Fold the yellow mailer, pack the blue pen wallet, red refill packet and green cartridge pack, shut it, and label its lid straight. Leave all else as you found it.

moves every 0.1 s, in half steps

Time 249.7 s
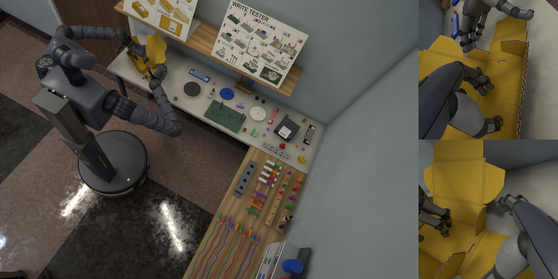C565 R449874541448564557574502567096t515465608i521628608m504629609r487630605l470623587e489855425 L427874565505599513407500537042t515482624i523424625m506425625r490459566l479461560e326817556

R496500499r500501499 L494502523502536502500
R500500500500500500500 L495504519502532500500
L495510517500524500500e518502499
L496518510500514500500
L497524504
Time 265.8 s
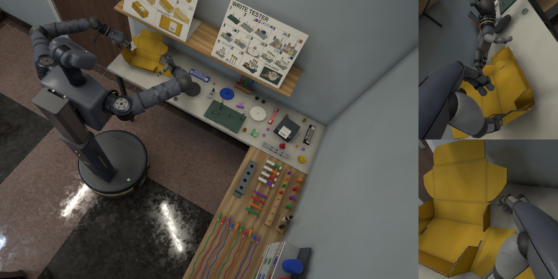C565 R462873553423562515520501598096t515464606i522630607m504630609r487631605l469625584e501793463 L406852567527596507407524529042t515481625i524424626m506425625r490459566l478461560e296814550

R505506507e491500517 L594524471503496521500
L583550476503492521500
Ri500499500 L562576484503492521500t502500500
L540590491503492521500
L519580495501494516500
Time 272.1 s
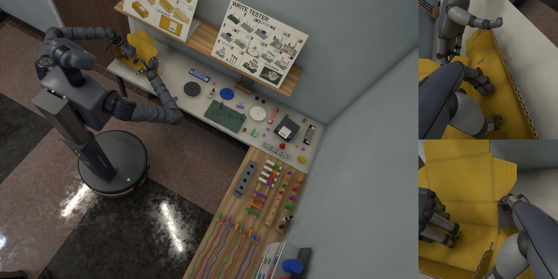C565 R434874552435565541556504583096t515464607i520629607m504630609r487630605l470624584e490850442 L411877565507599510410501544040t515480624i523425625m506425625r490459566l478461560e312820553

R499500506507504507500t500508506i501495503m500497501l501496505 Lt500503500
R501500504507498507500t501507505
R503500505505498507500t501508505i501496502m500498501r500498502l501499502
R503500505505498507500t501507504i501497502m500498501 Lt499503501i502489502
R501500504507496507500t501507505i501496503m500498502r500498501l501499501
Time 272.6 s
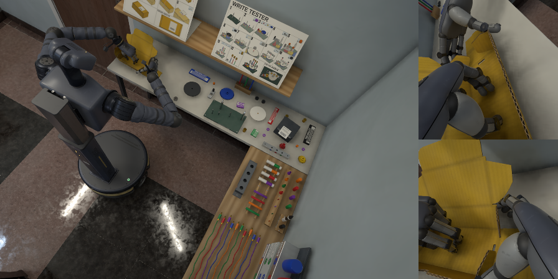C565 R434873552432558545557503582096t515472612i520625610m504626611r487624611l471619590e490852439 L411877565507599510410502544041t515481624i524426625m506425625r490459566l478461560e312820553

R501500504507496507500t500507504m500498501r500498501l500499501
R503500505505498507500t500506504i501495503m500498502 Lt499504500i502488501
R501500504505498507500t500506503i502494503m500497501r500498501l500498502
R502500502505498507500t500505503i502494503m500497501
R502498502507496507500t500506503i502494504m500497502r500498502 L498530500501500504500i502487500
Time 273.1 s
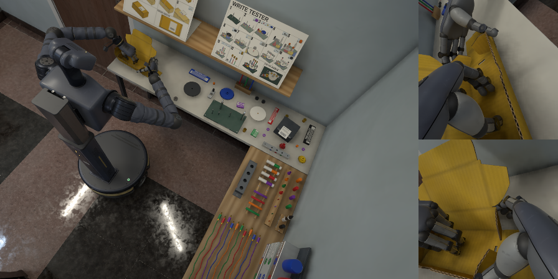C565 R434872552427551546555503584096t515479617i519621612m504622613r487622612l471618592e490852437 L411877565507599510410502544041t515481624i524426626m506425625r490459566l478461560e312820553

R501500504505496507500t500506503
R501500504504498503500t500507503i502494504m500497503r500498502l500498502
Rt501508503i502492504m500496503r500497502l500497503
R499502504t500509503i502491505m500495503r500496502l501496503 Li501487501
Rt500510502i502491504m500495502r500496502l501497503
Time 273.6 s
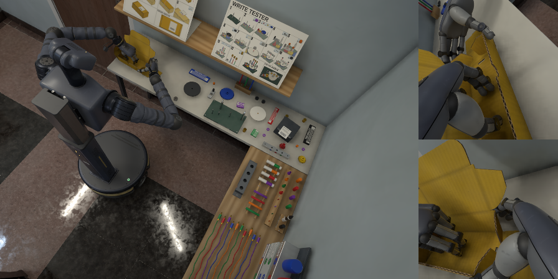C565 R435871552425547547554501584096t515487621i520614617m504617617r487618615l472614595e490852436 L411877565507599511410501544041t515481624i524425625m506425625r490459566l478461560e312820553

Rt500509502i501492504m500496502r500497502l500497502 Lt499504501
Rt500508502i501493503m500496502r500497502l500498502
Rt500508502i500493503m500497502r500497502l500498502 Lt500505501
Rt500508502m500497502r500497502l500497502
Rt500509501i501493503m500496502r500497502l500496503 Li502487501
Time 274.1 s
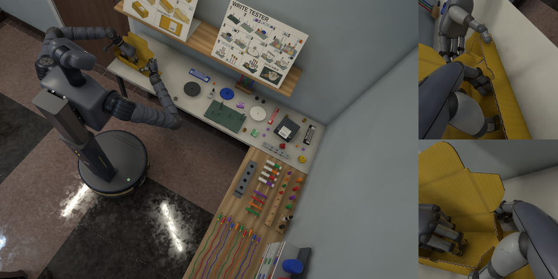C565 R435871552425547547554501584096t515496623i520607621m504611620r488613618l472610598e490852436 L411877565507599511410501544041t515481625i523425625m506425625r490459566l478461560e312820553

Rt500509501i501493503m500496502r500497502l500497502 L498530500
Rt500509501i501492503m500496502r500497502l500497502 Lt500506500
Rt500510502m500497502r500497502
Rt500513503i500490504m500492504r500496502l500497502
Rt500509503i500493504m500495503r500493501l500495503
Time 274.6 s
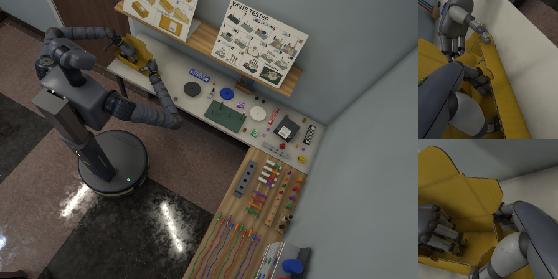C565 R435871552425547547554501584091t514497624i520603624m504604624r488608621l472605601e490852436 L411877565507599511410502544042t515482624i524425625m506425625r490459566l478461560e312820553

Rt501507503m500496502r500491500l500494504
Rt501502501i500499501m500499501
Rt501500500i501500500m500501500
Rt501499500i500501500 Lt500503501
Rt501499500
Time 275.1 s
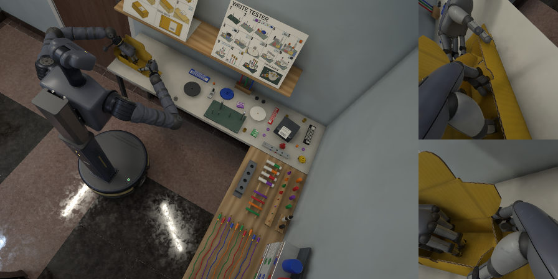C565 R435871552425547547554501584094t515494625i521603625m504602626r488599621l473598606e490852436 L411877565507599511410502544044t515484624i524425625m506425625r490459566l478461560e312820553

Rt501499500m500501500 Lt500501501
Rt501500500
Rt501500500 Lt501500500
Ri501499500 Lt501500500i502488501
Lt501499500
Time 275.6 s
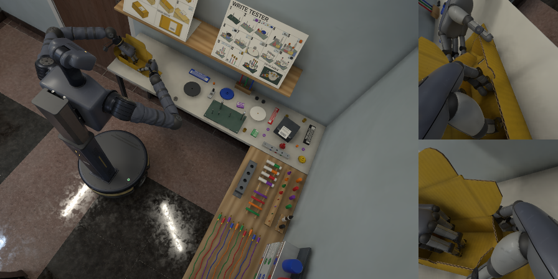C565 R435871552425547547554501584096t515490624i520605624m504603626r488599621l473598606e490852436 L411877565507599511410501544045t515484625i524424625m506425625r490459566l478461560e312820553

Rt500501500
Lt501498500
Rt500501500
Rm500501500 Lt501497500
Li502489501
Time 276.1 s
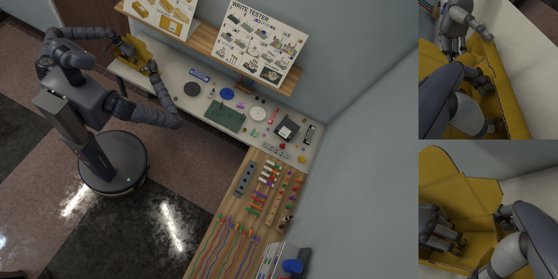C565 R435871552425547547554501584096t515490623i521606624m504604626r488599621l473598606e490852436 L410877565507599511410502544044t515484625i524424625m506425625r490459566l478461560e312820553

Lt501496500
Rt500500501i500499501l500501500
Ri500499500l500501500
Rt500499500i500501499m500501500r500502500 Lt501496499i502490501
Rt500499500i500502498m500503499r500503500l500502499 Lt501495499
